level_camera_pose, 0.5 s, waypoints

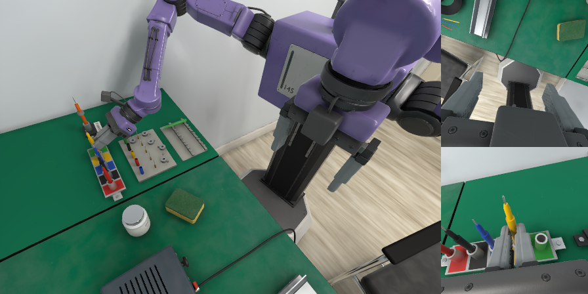R -342 521 460, -71 50 -49, -57 0 83, 10. L 155 260 215, 0 100 0, -70 0 71, 94. Base. Camera 600, 6 74 67, 100 -7 0
R415630365429550451443500583010 L539565304500600500430500571094 B500500500

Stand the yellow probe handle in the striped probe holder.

R414636365429550451444500583007
